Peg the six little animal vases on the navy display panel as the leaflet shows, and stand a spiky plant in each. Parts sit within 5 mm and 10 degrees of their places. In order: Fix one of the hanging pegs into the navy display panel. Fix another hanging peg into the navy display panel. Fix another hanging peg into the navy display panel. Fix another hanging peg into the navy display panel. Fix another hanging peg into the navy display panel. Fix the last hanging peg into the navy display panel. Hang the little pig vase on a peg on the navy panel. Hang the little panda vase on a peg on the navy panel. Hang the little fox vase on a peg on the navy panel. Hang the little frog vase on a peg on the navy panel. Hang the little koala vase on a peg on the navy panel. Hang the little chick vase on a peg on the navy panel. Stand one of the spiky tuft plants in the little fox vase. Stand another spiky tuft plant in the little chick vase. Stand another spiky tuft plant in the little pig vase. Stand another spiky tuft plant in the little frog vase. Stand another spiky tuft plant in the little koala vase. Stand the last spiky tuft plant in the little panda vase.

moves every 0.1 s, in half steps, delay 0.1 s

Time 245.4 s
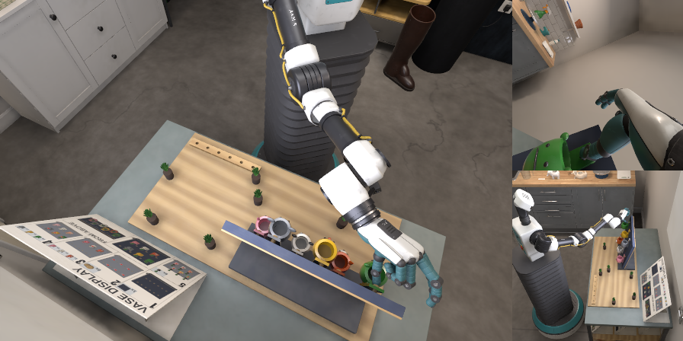C560 R567653276513564424569439460086t516496624i524597625m507597625r490540566l479539560e531641400

R508492517t498502500
R509494515t499501500
hold
hold
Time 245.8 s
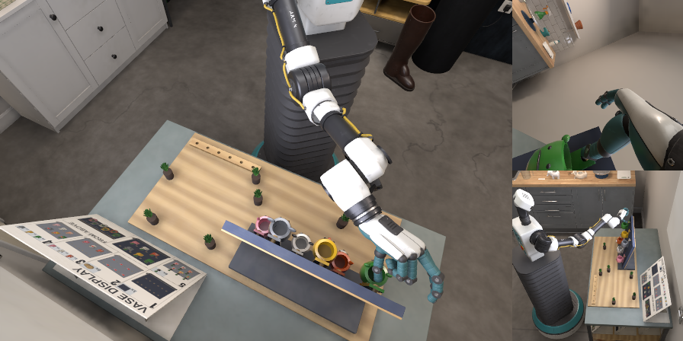C560 R568652278513564424569439460085t515497624i524597625m507597625r490540566l479539560e532644401

hold
R498492519496496505500t500506500i500494500m500494500
R493488539493492510500t500512500i500488500m500488500
R481494557491486516500t500512500i500488500m500488500
R470502566486478520500t500507500i500495500
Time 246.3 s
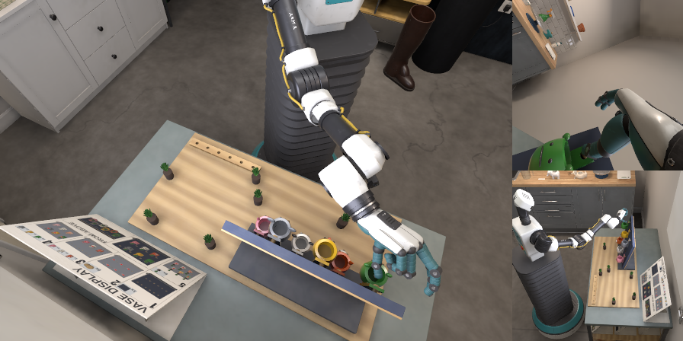C560 R567651281513563423572441463072t515503624i524590625m507591625r490540566l479539560e532648404

R468524576484474526500t501504500i499498500m500498500r500500499
R477542580484474526500t500503500i500496500m500496500r499500500
R485560583485472524500t500502500i500498500m500498500
R491568584485472524500t500506500i500496500m500496500r500500499l500501499
